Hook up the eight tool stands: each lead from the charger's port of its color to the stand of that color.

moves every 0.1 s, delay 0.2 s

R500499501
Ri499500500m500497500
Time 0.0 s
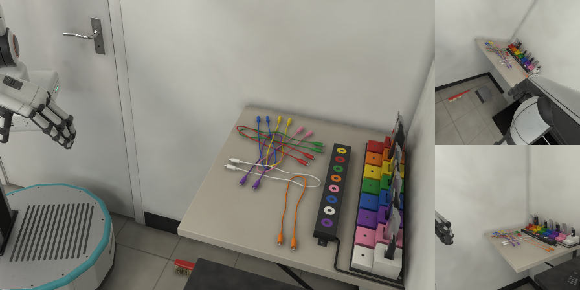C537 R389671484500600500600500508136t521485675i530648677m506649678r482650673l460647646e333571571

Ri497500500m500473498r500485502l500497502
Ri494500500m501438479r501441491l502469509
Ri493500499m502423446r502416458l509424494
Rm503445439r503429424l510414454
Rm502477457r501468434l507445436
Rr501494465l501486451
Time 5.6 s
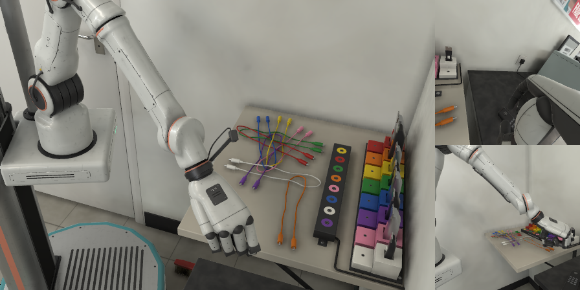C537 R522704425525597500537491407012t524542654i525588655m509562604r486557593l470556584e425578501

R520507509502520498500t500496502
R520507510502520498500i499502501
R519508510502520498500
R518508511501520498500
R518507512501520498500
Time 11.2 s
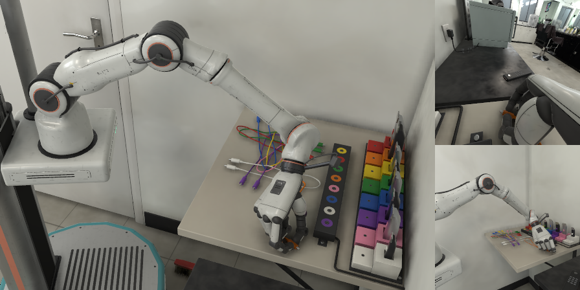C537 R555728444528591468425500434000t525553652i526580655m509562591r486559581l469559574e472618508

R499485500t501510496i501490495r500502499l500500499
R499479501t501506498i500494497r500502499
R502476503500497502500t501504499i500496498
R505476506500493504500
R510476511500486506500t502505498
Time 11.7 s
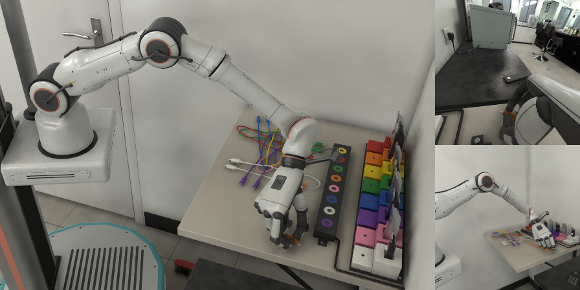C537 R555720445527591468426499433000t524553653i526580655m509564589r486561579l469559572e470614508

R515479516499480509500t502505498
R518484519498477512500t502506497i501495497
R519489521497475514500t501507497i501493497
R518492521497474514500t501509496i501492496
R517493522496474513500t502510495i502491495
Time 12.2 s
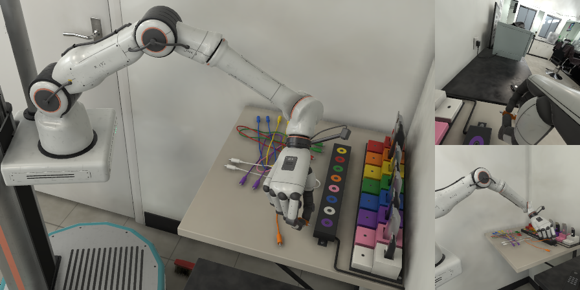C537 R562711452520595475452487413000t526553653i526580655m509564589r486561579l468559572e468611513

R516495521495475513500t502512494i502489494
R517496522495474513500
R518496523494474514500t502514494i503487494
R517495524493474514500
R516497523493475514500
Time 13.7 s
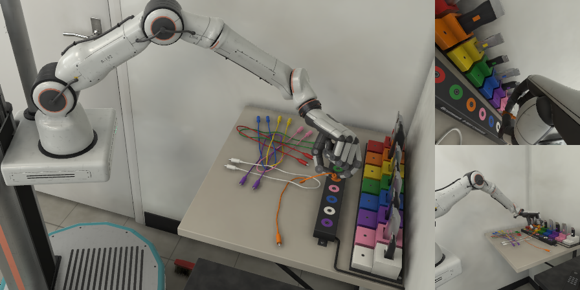C537 R588705488493577437589476462000t526554654i528580657m509564589r486561579l468559572e469611530

R509503520488481511500
R507509514492486508500
R504512508495491504500
R501511503498496501500
R499509502500498500500t502512494i500488493
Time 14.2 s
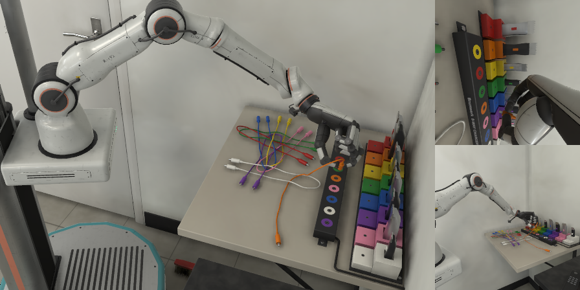C537 R594706498503561421600492498000t526554654i528580657m509564589r486561579l469559572e470613534

R499505500t502507496i500493495
Rt502506497i500495497
hold
hold
hold
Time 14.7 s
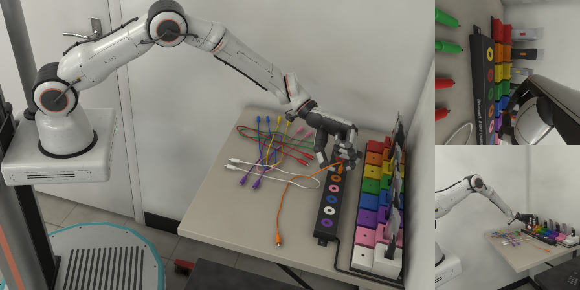C537 R595710498505560420600493501000t526553654i526580656m509564589r486561579l468559572e470614534

hold
hold
R498502500
R497506501
R496508501
R496507501
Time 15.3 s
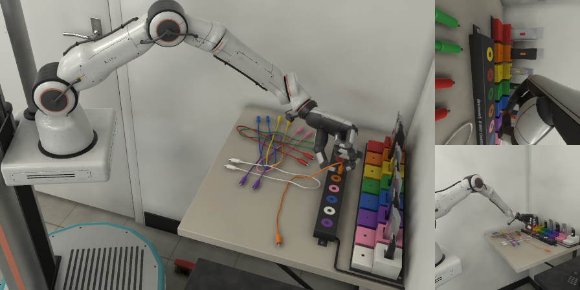C537 R594711498505560420600492501000t526553654i526580656m509564589r486561579l468559572e471615534

R497506500
R498505500
R499503500
R499501500
R499500500
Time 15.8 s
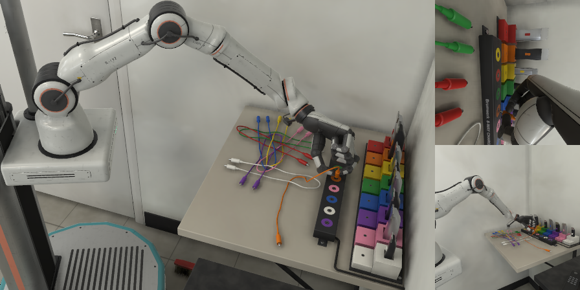C537 R593715499505560420600493501000t526553654i526580656m509564589r486561579l468559572e471616534

R499500501
R500501503
R500502504
R500503505i501494497
R500502505t501508496i501492496
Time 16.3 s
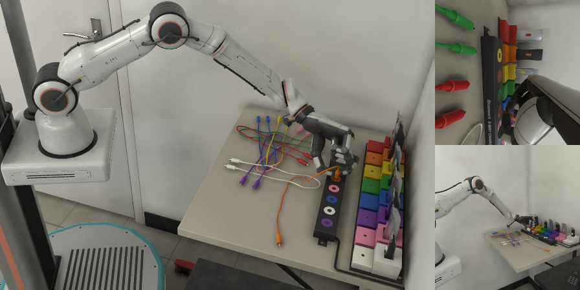C537 R593715500505560420600492501000t526553654i526580656m509564589r486561579l468559572e472617535

Rt501510495i501491495
R499500500t502512495i502490495
R499500499t502513494i502488494
Rt502514493i502487493
Ri503487493
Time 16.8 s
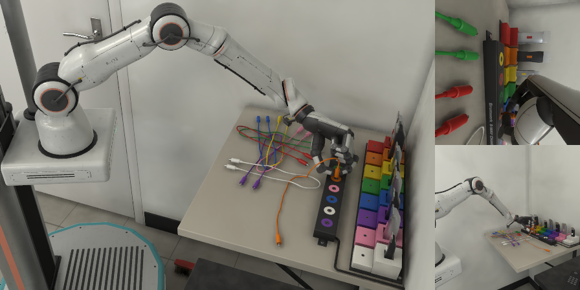C537 R594716501505560420600493501000t526553655i526580656m509564589r486561579l468559572e472617536

hold
Rt502517491i503484491l501500501
R499501500500500500500t504526484i505476484m500500501r500500501
R499501500499500501500t504528483i505474483
R500502500t504529482i506473482
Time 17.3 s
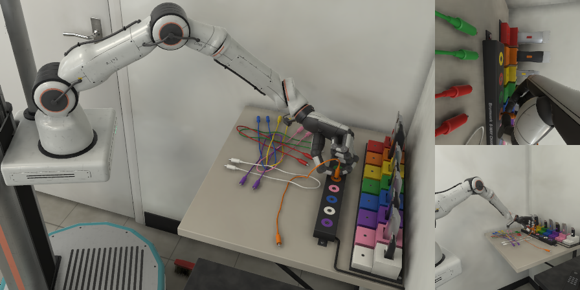C537 R594716501505560420600493501000t526553655i526580656m509564589r486561579l469559572e472617536

R500503500499500501500r499501499
R499505500500500500500m500500499
R499507500500500498500
R498509499500500497500
R498509500500500497500
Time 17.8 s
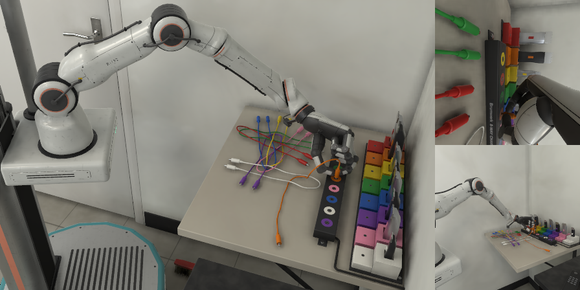C537 R594716501505559419600493501000t526553655i526580657m509564589r485561580l469559573e472618536

R498509500500500497500
R498510500501500498500
R499510500t505528483
R499508500502500500500
hold
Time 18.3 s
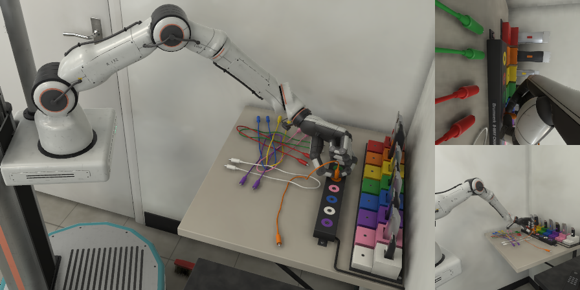C537 R594718501508559419599488501000t523554654i526580657m509564589r485561580l469559573e473619536

hold
R499503500t504522488i504479487
R499499499500500500500t501508496i501492496
R499498499t500499500i499500500
R499496500t499498500i499501500
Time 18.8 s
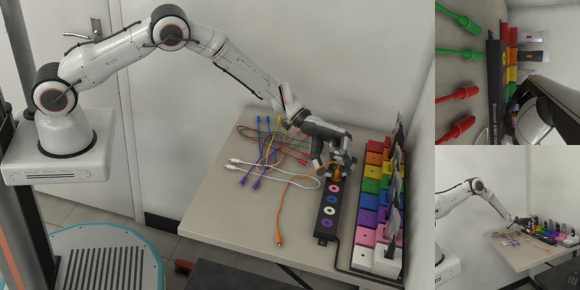C537 R594718501508560420599488501000t523554654i527580657m509564589r485561580l469559573e472618535

R499490499500500504500t500498500i500502500
R500484497500500508500t500497500i500503500
R500482496500500508500t500496500i499505500m500499503r500499502l500499502
R499485497500500506500t501495500m500499508r500500505l500500504
R499491498501500504500t501497500m500497511r500499506l501497507
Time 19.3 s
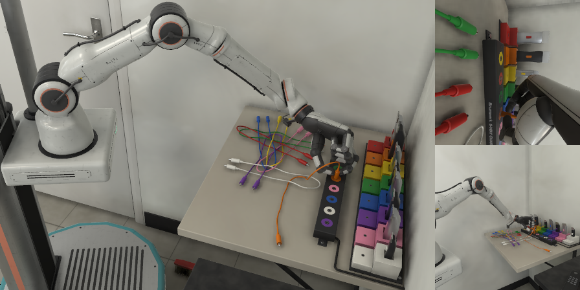C537 R594713500504560420600495501002t523550654i526583657m509564589r485561580l469559573e471616535

Rt501499500m500498510r501495506l501499504
Rm500500507r501496506l502497505
Rt501500500m500500503r500498506l501498504
Rt501503500i501496499m499501504r500500506l501499505
Rt501505500i501494499
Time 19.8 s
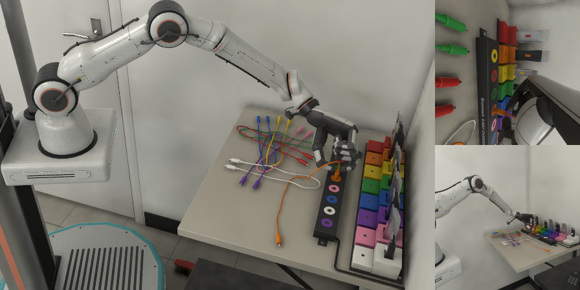C537 R593711500501561420600500501006t524547654i525587657m509561602r486556589l470556580e471615534

R499499499499499499500
Rt500503500i500495500
R499499500500501500500t499502500i500496500
R499500500t499502500i500495500
R499502500t500503500i501495500
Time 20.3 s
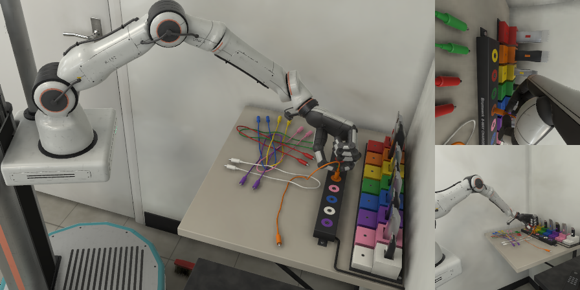C537 R593711500501560420600500501000t525552654i526580657m509561605r486557594l470556584e471615534

R499504499t500504500i500499500
R499506499t500499500i500499499
R498508499t502510495i502489494m500500498r500501498l500500499
R498509499t503515492i503483491m500500495r500500496l500500496
R498511499t503514494i503485493r500500496
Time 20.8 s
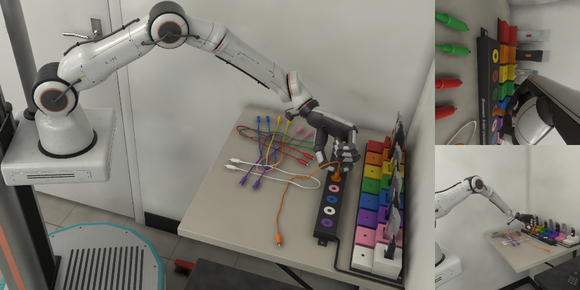C537 R594712500501560420600500501000t524554655i526579657m509562605r486557594l470556584e471616535

R498513499t503514493i503485492m500500495r500500496l501501496
R497513499t503515493m500500496r500501496l501501497
R496515499t503515492i503484491m500500496
Rt504516492m500501497r499501497l500501498
hold
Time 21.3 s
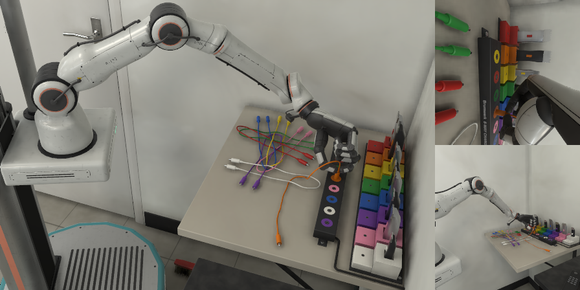C537 R594713500502560420600499501000t523554655i526578656m509562598r486557588l470557579e472617535

Rt504517491i503483491m500500498r499501498l500501498
hold
R497513498t504518491m500500499r500501499
R498507498500501500500t503511494i502490494m500500502r500500501l501499502
R498501498499502499500t502498498i500503498m500501505r500498504l500500504
R499499499499501500500t502489501i499512500m500500507r500497505l501498507
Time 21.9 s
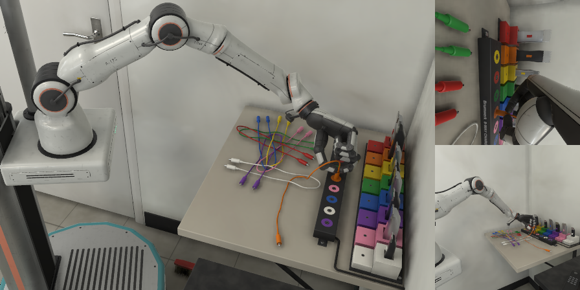C537 R594713500501560420600498500000t523554655i526578656m509562595r486558585l469558577e472617535

R499499500499499500500t501487502i498514501m500501506r500498505
R499496503t501489501i498511502m500500503r500500503l501498504
R498493507t500496500i499504501m500500503r500501502
R499489515t500500499r500501502
R499486520501500500500i500499500m500500502r500501502
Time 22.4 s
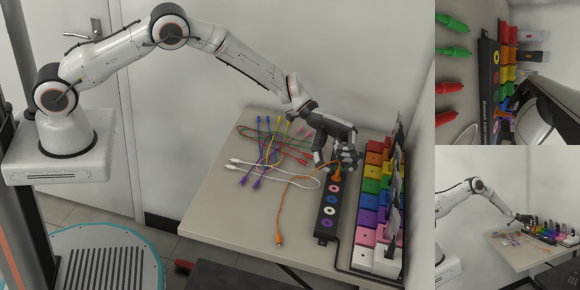C537 R594711501502560420600497500015t525541655i524592657m509563603r486556592l470555584e471617536

R498484523502502498500m500499502
R497484522505504496500
R495488518509508493500
R493491514513512489500
R492496511516515487500
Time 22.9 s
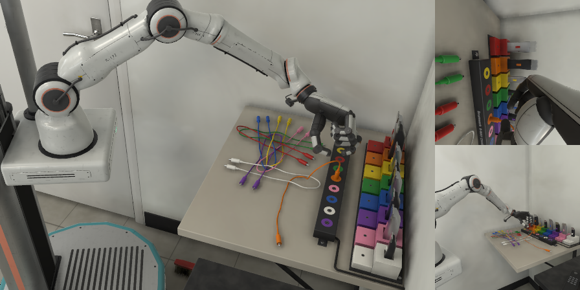C537 R593704513501565424599491494014t524542654i524591657m509561605r486557593l470555584e469613540

R492497509517516486500
R491498508517517486500
R491499509517517486500
R491498509517518486500
R490499509516518486500
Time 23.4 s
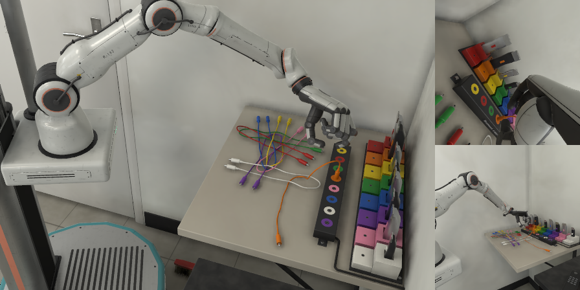C537 R589704520503586449587473459013t524542654i524591657m509561605r486557593l470555584e466609540

R491499509516518486500
R490500508516518487500
R490500508516519487500
R490500509515519488500
R490500509515519488500
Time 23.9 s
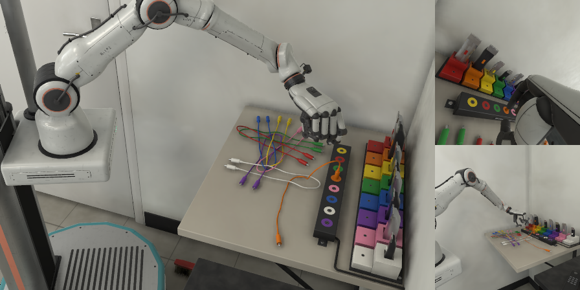C537 R585705526514596475559471424013t524542654i524591657m509561605r486557593l470555584e462605541

R489501509515519487500
R489501509515520487500
R490501510515520488500
R490501509514518490500
R491501507511516491500
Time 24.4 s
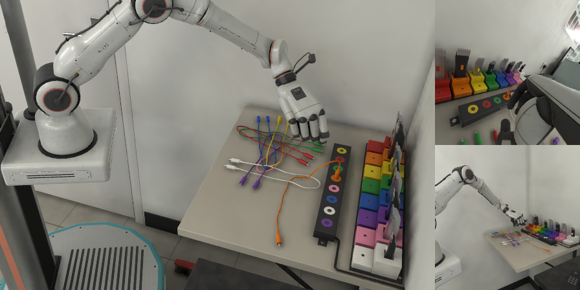C537 R580706534535594496518489402013t524542654i524591657m509561605r486557593l470555584e460602542

R493500505508512493500
R495500504506508496500
hold
hold
hold
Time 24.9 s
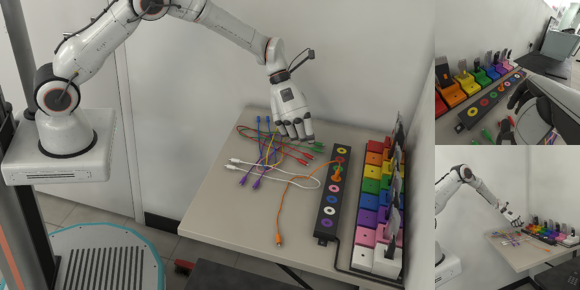C537 R578706536543590500501499400013t524542654i524591657m509561605r486557593l470555584e458601543

R499499499500500500500
hold
R499504499
R500511499498500500500
R501517499
R501519500498500500500
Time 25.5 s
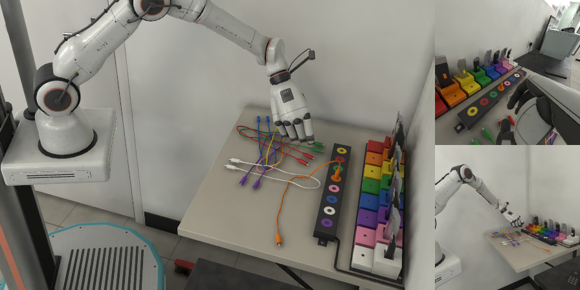C537 R578709536543590498501498400013t524542654i524591657m509561605r486557593l470555584e459602543

R500520499497500500500
R500519499497500500500
R500519499498500500500
R499520499
R500518500
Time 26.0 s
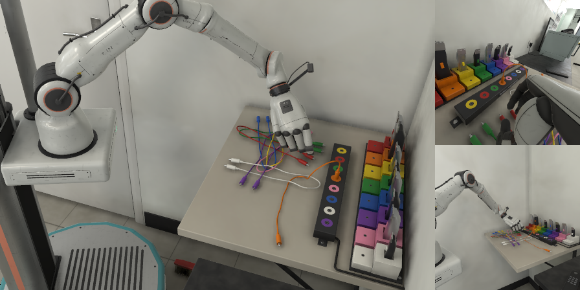C537 R579719536542591495501494400013t524542654i524591657m509561605r486557593l470555584e464609546

R500514500
R500509499
R500507499
R500505499
R499504499500500500500
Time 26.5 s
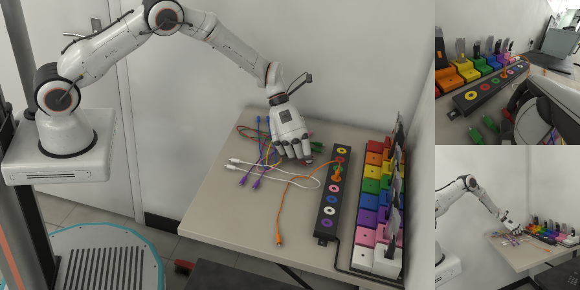C537 R580727536543590494501493400013t524542654i525591656m509561605r486557593l470555584e467613547

hold
Ri499501501
R498503499
Rt500504500i500496500
R498504499501500499500t500505500
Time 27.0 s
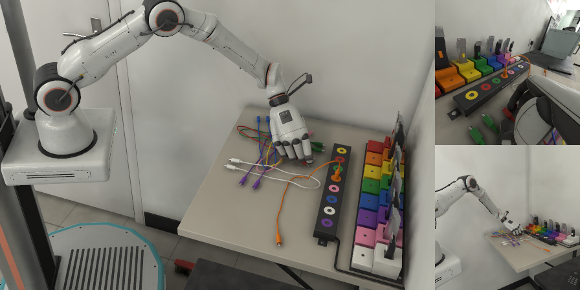C537 R580727536543590494501492400013t524542654i525590656m509561605r486557593l470555584e467613547

Ri500496500
R498503499500501501500i501496501
Rt499502501i500496501
R498502499500500500500t499502501i500495500
R498502498t499503501i500494500
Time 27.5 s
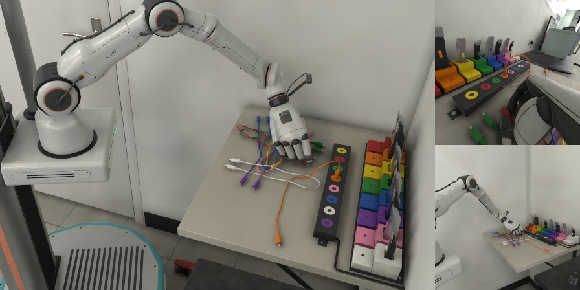C537 R580727536543590494501493400005t525547654i525585657m509561605r486557593l470555584e467614547

R498503498500500501500i501494499
Rt499499500i500499499
Rt500505498i501494497m500501498r500501498l500501499
Rt500511496i502489494m500500495r500500496l501500496
R498502498t501515494i503485492r500500496l501501496
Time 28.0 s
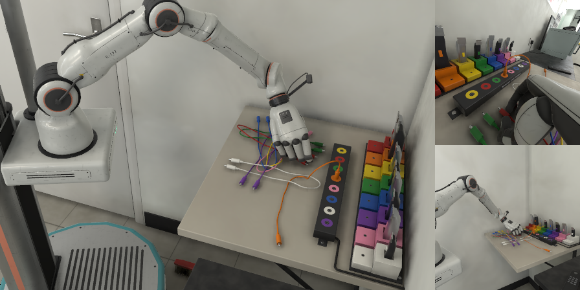C537 R580727536542590494501493400002t525548654i526581657m509562605r486557593l470555584e467613547

R499501498500500499500t501514495m500500495r500500496l501501496
Rm500500495r500500496l501501496
R498501499500500500500i502487493r500501496
Rm500500496r500501496l500501497
Rt502514494m500500496r499501496l500501497
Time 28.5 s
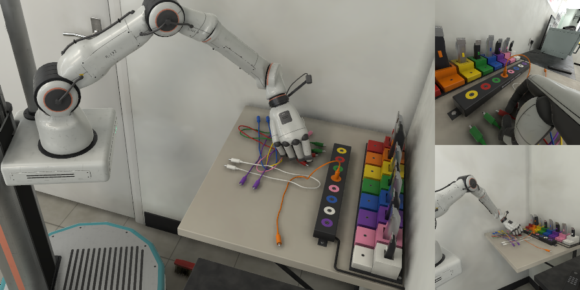C537 R580727536543590494501493400000t525552653i526578656m509562597r486557586l470557578e467613547

hold
R499499498i503486493m500500496r499501497l500501497
R498495498
R498487499m500501497r500502498l500501498
R499480500t501510496i501490495m500502498r500502498l500501498
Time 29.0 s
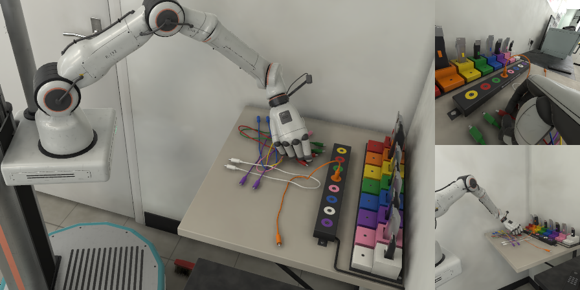C537 R579727536543590494501493400000t524552654i527577657m509562591r486558581l469559574e466613547

R500475500t501507497i500493496
R499474499r499502498
R501472498499498501500
R503474497497495503500r500501500
R506479496493489506500
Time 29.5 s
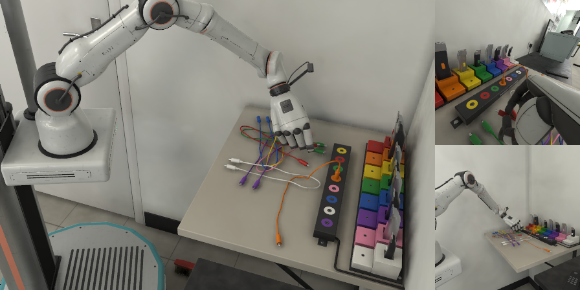C537 R580714536542590494502492400000t524551654i526577657m509564589r485561579l469560572e463607545

R510486494490484509500t501509497i501492496
R513489493487480511500t501510496i501491495
R513492493485478512500t501512495i502489494
R512493494485477512500t502513494i503488493
R512493494485477512500t502515493i503486492
